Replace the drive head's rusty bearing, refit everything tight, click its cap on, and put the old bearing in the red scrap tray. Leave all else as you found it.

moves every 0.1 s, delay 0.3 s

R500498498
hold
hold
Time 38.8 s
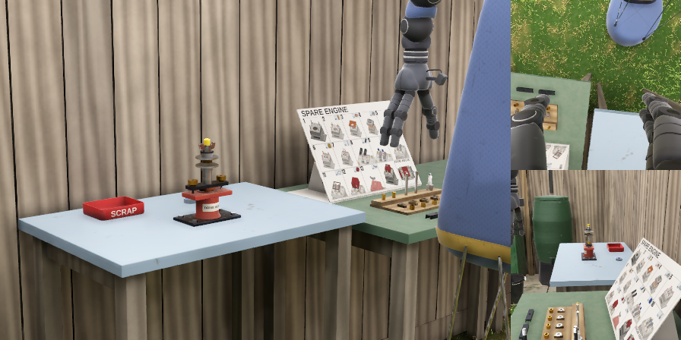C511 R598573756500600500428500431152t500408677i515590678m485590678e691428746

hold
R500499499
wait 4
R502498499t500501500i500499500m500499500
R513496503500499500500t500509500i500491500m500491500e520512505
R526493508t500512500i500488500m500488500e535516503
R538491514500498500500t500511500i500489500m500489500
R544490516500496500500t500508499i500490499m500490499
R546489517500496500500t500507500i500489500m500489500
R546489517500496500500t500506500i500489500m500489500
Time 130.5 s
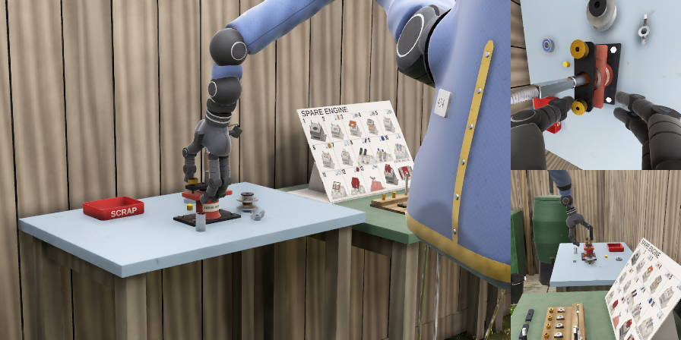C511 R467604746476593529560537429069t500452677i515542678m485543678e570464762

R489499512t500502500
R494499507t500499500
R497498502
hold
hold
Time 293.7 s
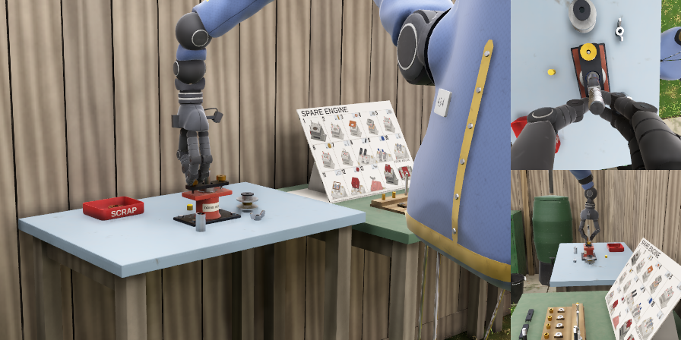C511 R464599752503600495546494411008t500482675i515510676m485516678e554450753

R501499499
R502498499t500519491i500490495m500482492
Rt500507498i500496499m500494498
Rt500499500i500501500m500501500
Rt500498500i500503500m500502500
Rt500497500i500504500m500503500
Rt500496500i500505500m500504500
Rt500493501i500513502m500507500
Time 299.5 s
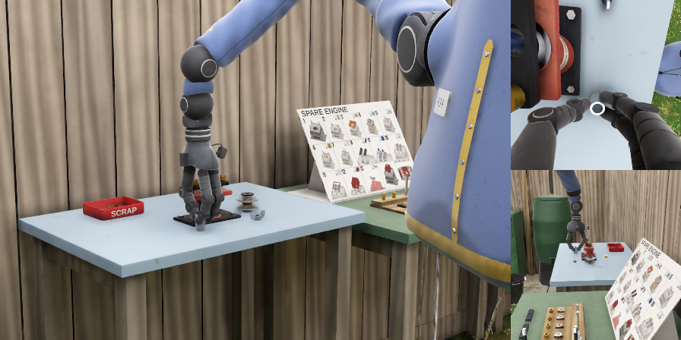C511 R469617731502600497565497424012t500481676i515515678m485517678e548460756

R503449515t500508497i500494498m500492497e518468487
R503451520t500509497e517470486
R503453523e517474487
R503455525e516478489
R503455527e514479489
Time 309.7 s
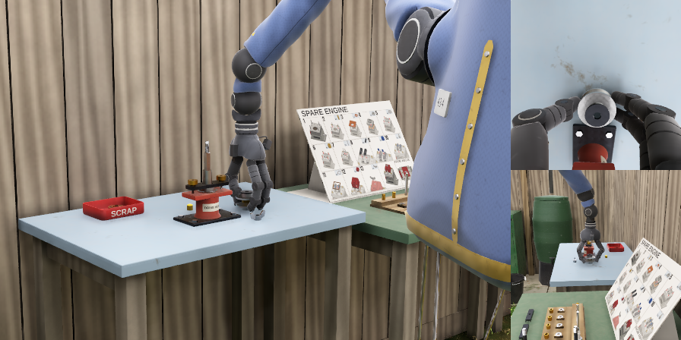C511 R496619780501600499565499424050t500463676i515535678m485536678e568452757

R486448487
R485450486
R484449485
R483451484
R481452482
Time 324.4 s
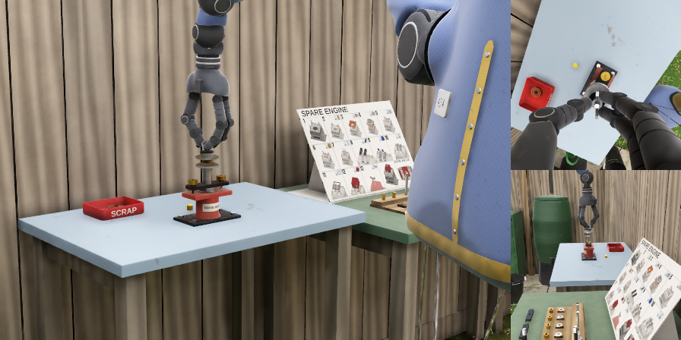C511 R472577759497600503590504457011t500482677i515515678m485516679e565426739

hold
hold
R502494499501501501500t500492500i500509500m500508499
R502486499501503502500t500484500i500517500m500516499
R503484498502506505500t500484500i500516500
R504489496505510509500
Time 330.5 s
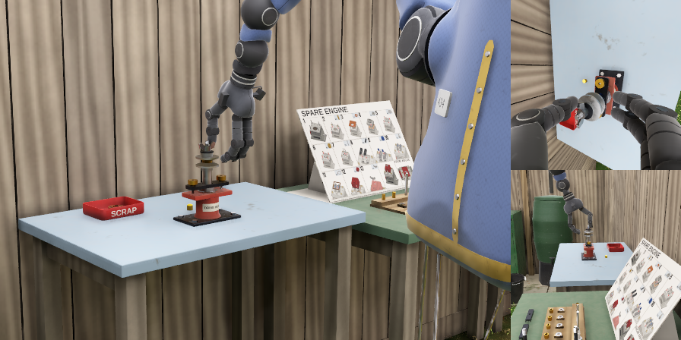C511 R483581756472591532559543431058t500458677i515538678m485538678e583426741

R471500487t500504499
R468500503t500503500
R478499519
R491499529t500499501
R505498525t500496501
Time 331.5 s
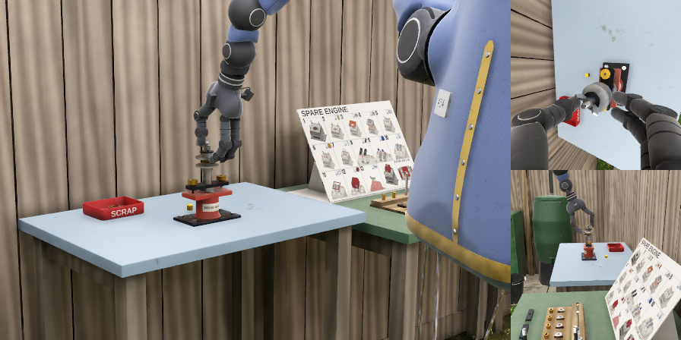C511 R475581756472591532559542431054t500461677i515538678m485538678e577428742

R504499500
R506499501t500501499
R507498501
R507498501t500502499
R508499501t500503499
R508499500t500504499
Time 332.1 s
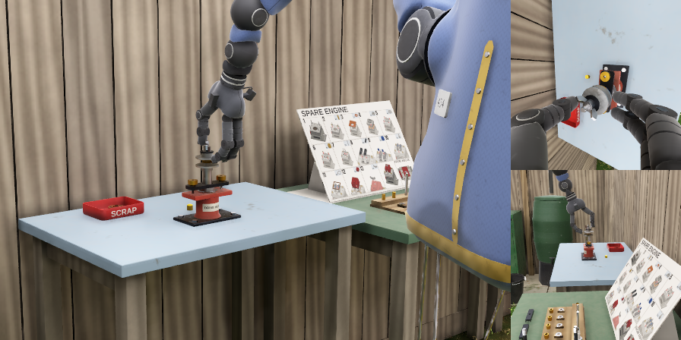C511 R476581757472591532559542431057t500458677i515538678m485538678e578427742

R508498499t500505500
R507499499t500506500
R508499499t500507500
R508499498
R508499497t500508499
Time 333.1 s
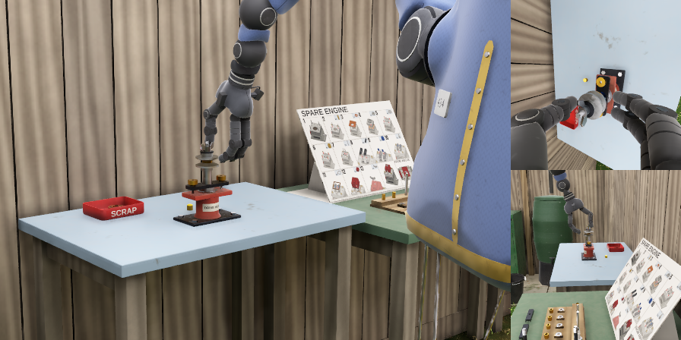C511 R480581757472590532559543431058t500457677i515538678m485538678e582426741

Rt500513498
Rt500514497
hold
R504493498t500515497
R503482498499500499500t500515497
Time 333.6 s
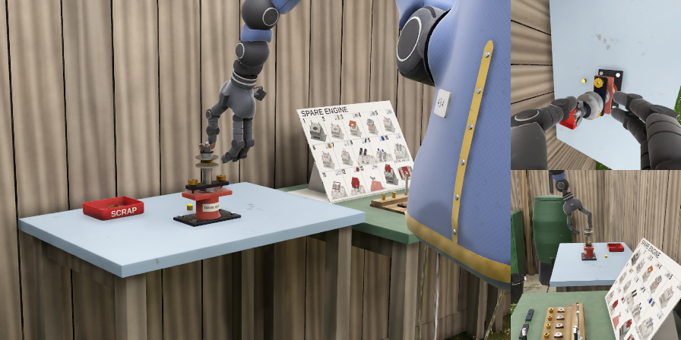C511 R482581756472590532559543431059t500456677i515538678m485538678e583425741

R498471503498500498500t500502499i500492500m500492500
R489467513495500496500t500492501i500488500m500489500e500490491
R479473525491500493500i500488500m500489500
R471486534488500490500t500494501i500488500m500489500
R468501538487500489500t500501500i500500499m500501500
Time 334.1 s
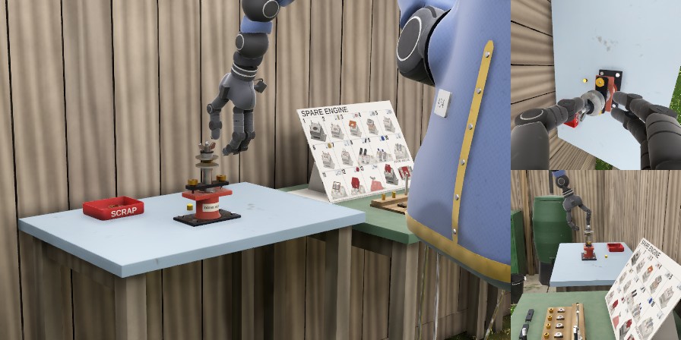C511 R482575757474591531559541431046t500469675i515537678m485537678e585422738

R468511538487500489500t500506500i500500499m500500499
R472518534488500489500i500496500m500496500
R476525529490500491500t500511501i500497501m500496501
R482532522493500493500t500511501i500497501m500497501e453542517
R490539514496500496500t500512500i500497500m500496500e466543518
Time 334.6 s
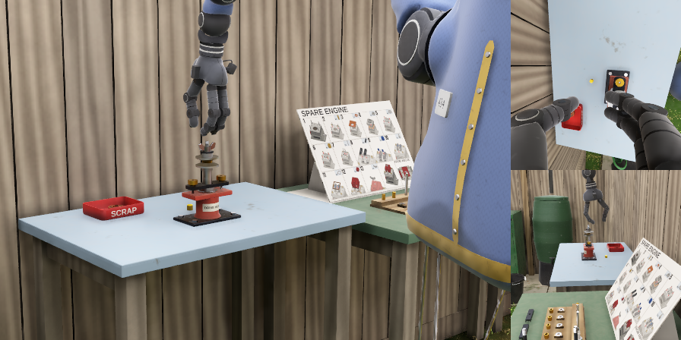C511 R467571774490599510564514425043t500461676i515525677m485527678e569427741

R496545507t500501499m500497499
R500548502500500500500t500503498i500494499m500493499
R501548498t500502500i500499500m500501500
R501548498t500505500i500499500m500499500
R501542499t500506499i500498499m500498499
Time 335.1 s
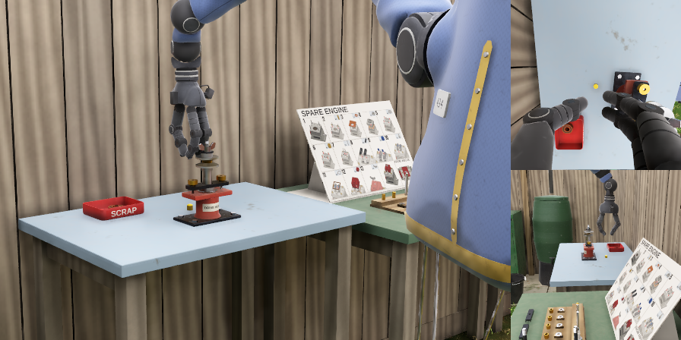C511 R459590784502600497565496424023t500475677i515520678m485521678e548446749

R501529499t500501500i500501500m500499500
R501515499i500499500
R502506498t500502500i500498500m500499500
R502502499t500499501i500501501m500501501
R501500499t500502500i500499500m500499500
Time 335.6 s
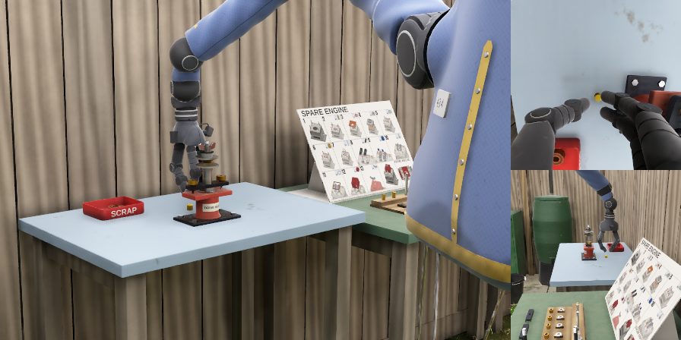C511 R458614784503600497565495424016t500479676i515517677m485518677e543462755

Rt500500501i500502501m500501501
Ri500502500
hold
Ri500501500
hold
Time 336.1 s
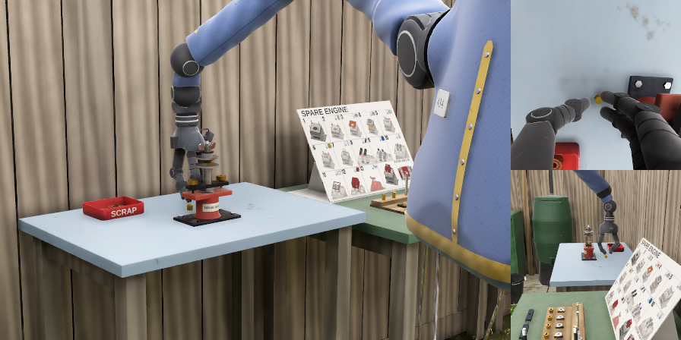C511 R458617784503600497565496424016t500479676i515518678m485519678e543464756

R501501499
R501507497
R501512496
R502510497
R502506499
R501502499
R501500499
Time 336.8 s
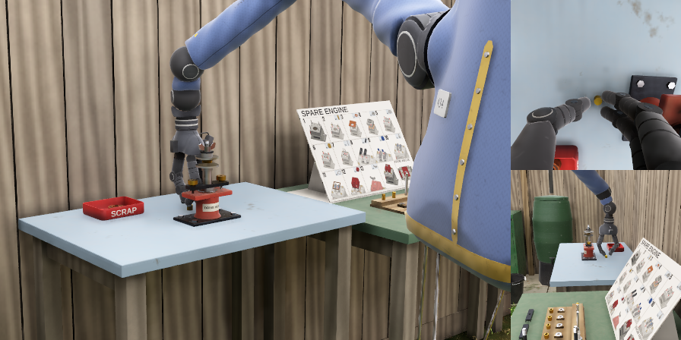C511 R458620783503600497565496424017t500479677i515519678m485519678e542466756

hold
Rt500503500i500497500m500497500
Rt500506500i500495500m500494500
Ri500495500
Rt500506500i500495500m500494500
Rt500506500i500495500m500494500
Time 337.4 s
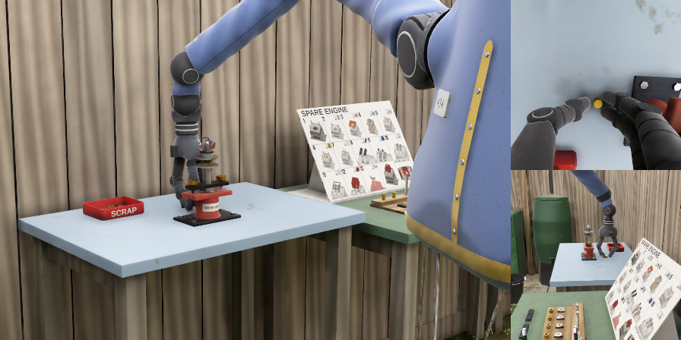C511 R458622783502600497565496424017t500480677i515519678m485519678e542467757

Rt500503500i500495500m500497500
Rt500500499i500494500m500499499
Rt500503498i500499499m500496498
Rt500507497i500498498m500494497
Rt500507498i500500499m500495498
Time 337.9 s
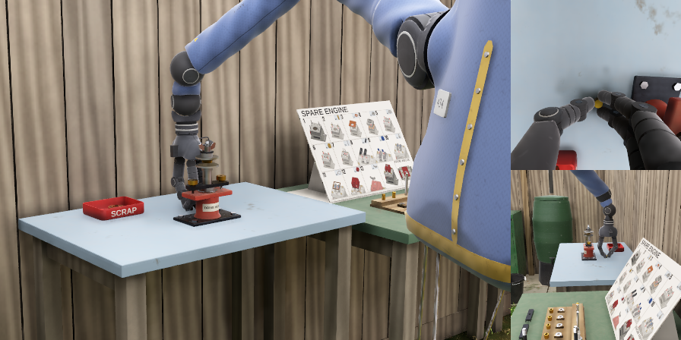C511 R458622783502600497565496424003t500486678i515512679m485513679e542467757

Ri500499499
Rt500505499i500498500m500495499
Ri500497499
Rm500494498
Rt500505498
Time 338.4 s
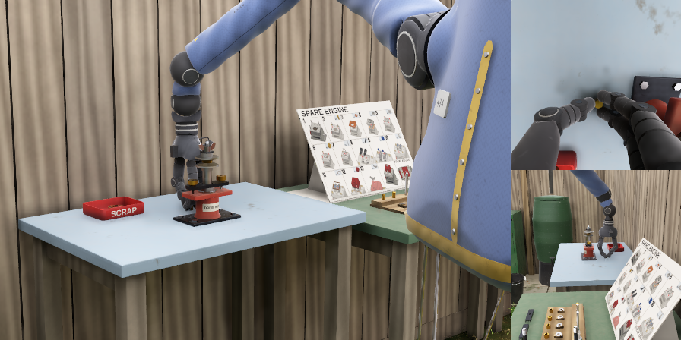C511 R458622783503600497565496424002t500487677i515511678m485512678e542467757

hold
R501489499
R501476499
R501460499
R502450498i500497499
R503445495t500506498i500496499
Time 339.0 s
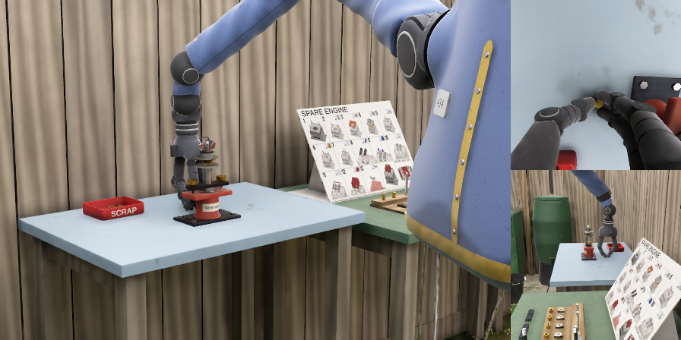C511 R458621783503600497565496424002t500488677i515511678m485512679e542467756

R505446492
R507447489500501500500
R509449484e512470486
R512450479500501500500e515469485
R515454474
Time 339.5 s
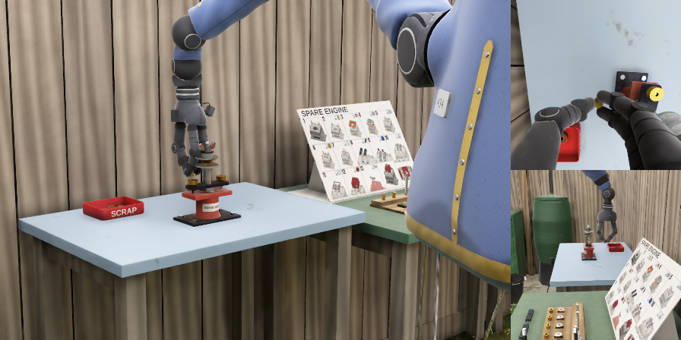C511 R459596782502600497565497424001t500488677i515511678m485512679e549449751

R518459470499501499500
R519465468499502499500
R516479471
R513496477
R508508486
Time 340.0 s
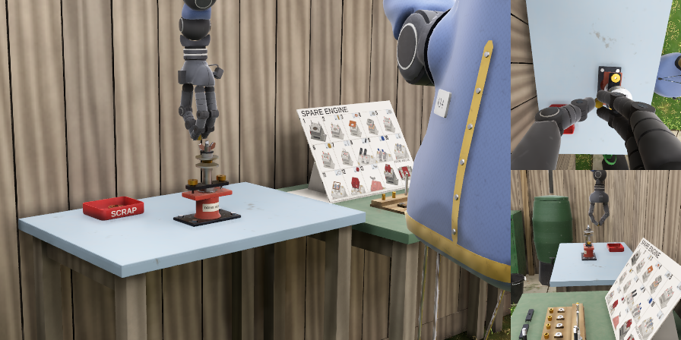C511 R466571770502600498563497423001t500488677i515511678m485512679e561431742

R504513494
R502511497
R502505498
R502500498
hold
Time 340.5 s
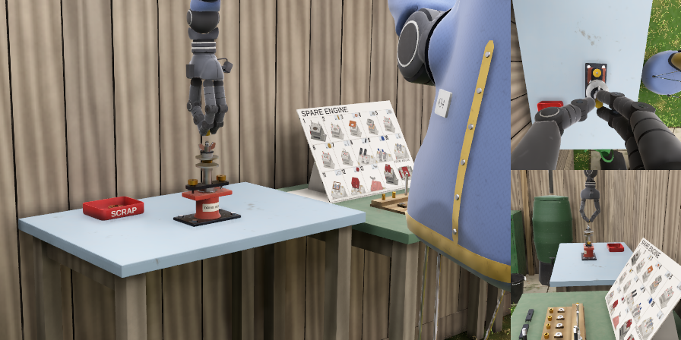C511 R471570760502600497562497422001t500488677i515511678m485512679e567429742

R501499499
hold
hold
hold
hold
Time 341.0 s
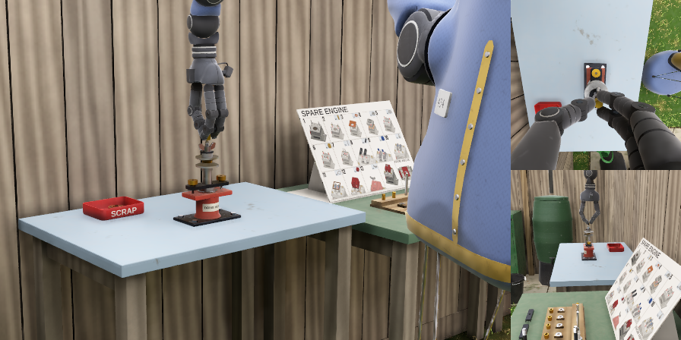C511 R471571759502600497562496422001t500488677i515511678m485512679e567430742

hold
R501499499
R501501499
R501502500
R501502500
R501502499
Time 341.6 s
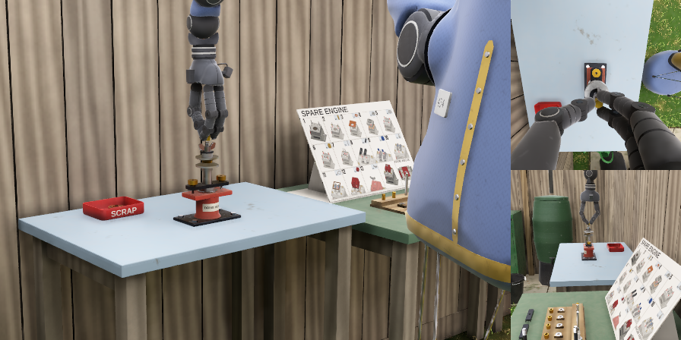C511 R471572760502600497562496422001t500488677i515511678m485512679e566430742

R501503498
R501503499
hold
R501498499
hold
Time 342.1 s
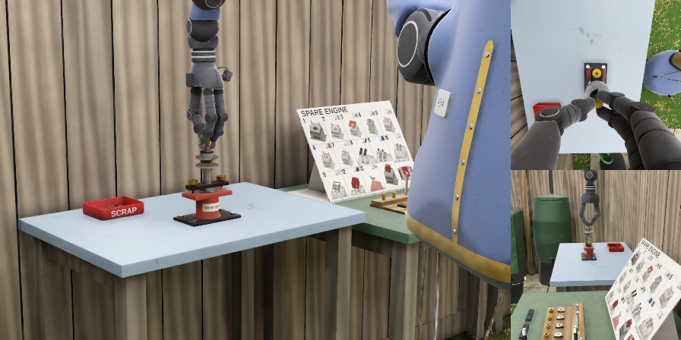C511 R471574760502600497562496422001t500488677i515511678m485512679e566431743

hold
hold
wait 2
Rt500506497
Rt500503498i500499499m500496498
Rt500498499i500504500m500501499
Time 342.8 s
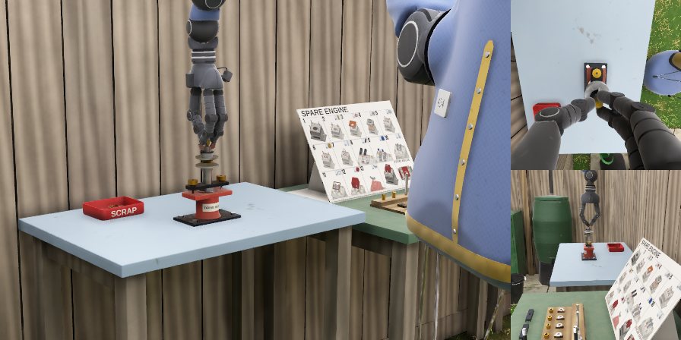C511 R471574760502600497562496422001t500488677i515511678m485512679e565431743

Rt500493500i500507500m500506499
Rt500492500i500508500m500507499
Ri500507500m500507500
Rt500497500i500504500m500503500
Ri500501500
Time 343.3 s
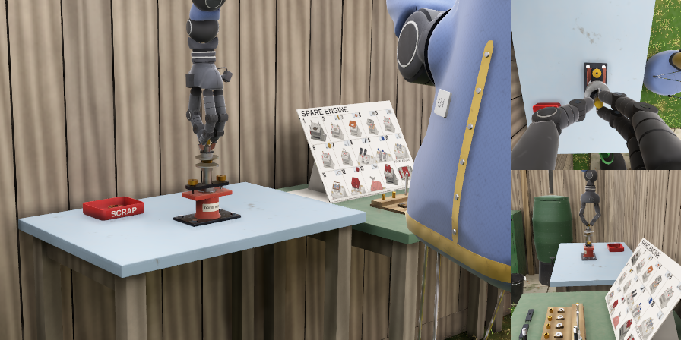C511 R471574760502600497562496422009t500484677i515515678m485515678e566431743

R502498499t500498500i500502500m500502500
R502492499502501501500
R503484497504501503500t500498500
R506481493509500507500
R510483490515499512500
R512493487518500515500
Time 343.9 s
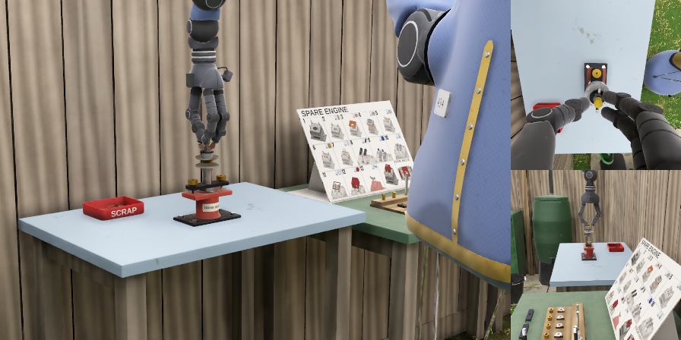C511 R471573760502600498562497421020t500478677i515521678m485521678e566431743

R512503487519500516500
R509511490515500512500
R505512494509500507500
R502509497504500504500
R502504498502500502500
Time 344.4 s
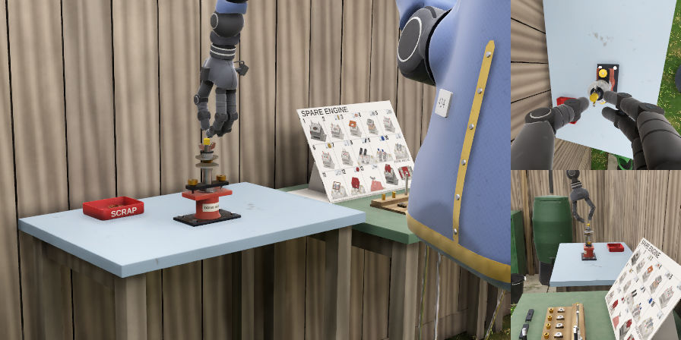C511 R475569755481595524559531425022t500477677i515521678m485522678e581424739

hold
R502498498
hold
R501499499
hold
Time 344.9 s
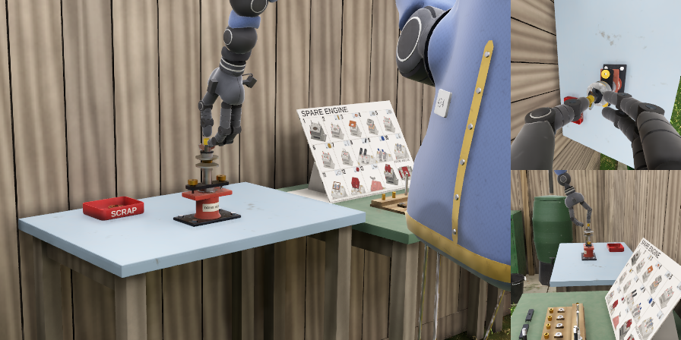C511 R476573754474591533556542429022t500477677i515521678m485522678e582425740

hold
R501502499
R501505499
R501507499
R501508499
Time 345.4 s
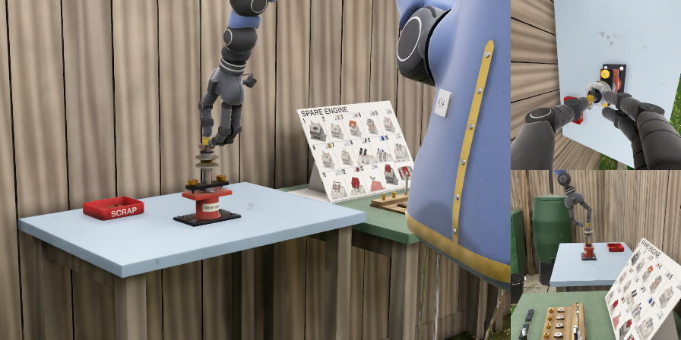C511 R476573754474591533556542429022t500477677i515521678m485522678e582425740

R501507499500500500500
hold
hold
R501509500
R501512500t500502501
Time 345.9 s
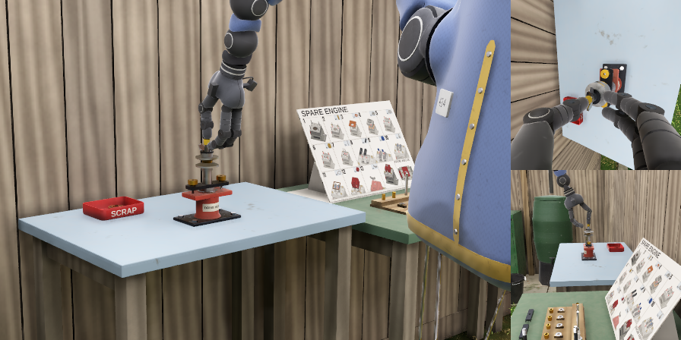C511 R476575754473590534556543429023t500476676i515521678m485522678e580427742

R501512499t500502501
hold
hold
R500497500t500503501
R501481499497500497500t500497501i500506500m500506500
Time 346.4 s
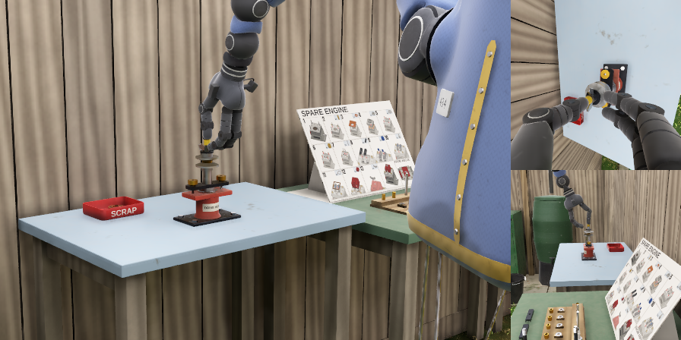C511 R476576754472590535555544430023t500476676i515521678m485522678e580427742

R505462494494499495500t500486501i500514500m500514500e517480484
R511448486490499492500t500480500i500518500m500518500e527484488
R519447479484498487500t500485499e530507507
R522455477480498484500e520518515
R517468481483499486500e505517514
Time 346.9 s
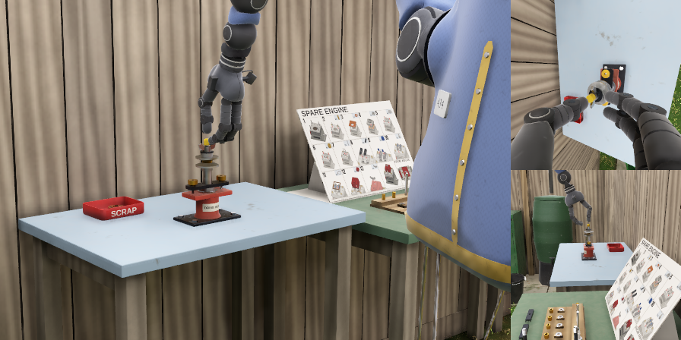C511 R476569754476592531557539428031t500473677i515526678m485527678e584422738

R511479486488499489500e496516513
R507488490493499493500e494511509
R504493494496500496500
hold
R502497498
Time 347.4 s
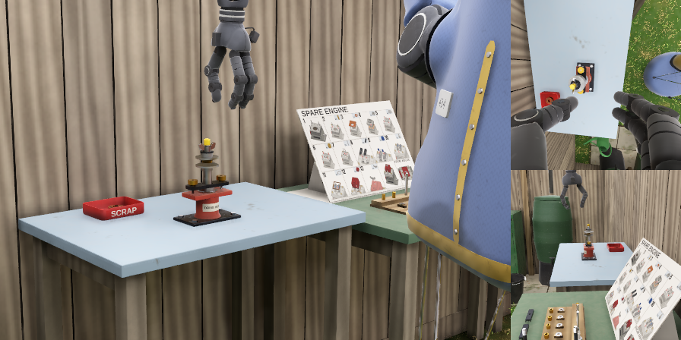C511 R486548743496600504564506424060t500458676i515540678m485540678e595427742

R502498499
hold
hold
hold
hold
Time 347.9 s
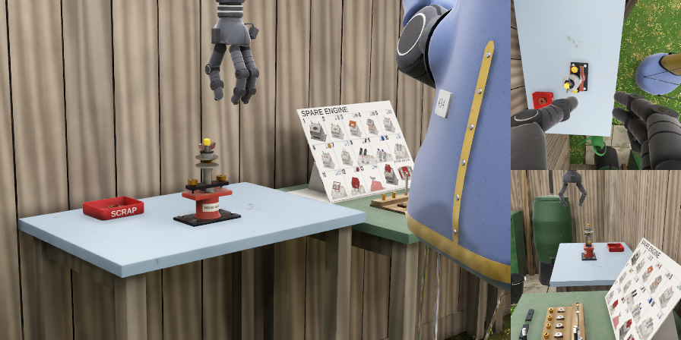C511 R487547742499600500564501424060t500458676i515540678m485540678e594427742

hold
hold
hold
hold
hold
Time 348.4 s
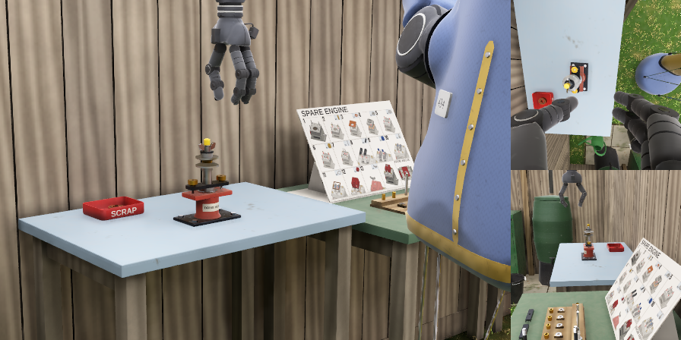C511 R487547742499600500564501424060t500458676i515540678m485540678e594427742

done
